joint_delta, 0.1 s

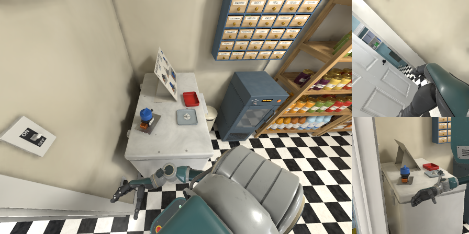R joints -16 30 -34 111 104 -36 -9, 258 92 57, -39 91 -14, 92 39 -2, 96, tips 15 -12 123, 21 106 124, 4 106 125, -13 107 122, -28 104 102. Torso joints 785. Base. Head -40 50. Camera 109 -52 651, 49 -41 -77, -64 -77 0

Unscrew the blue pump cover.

R556527490521376448607500 B500500500
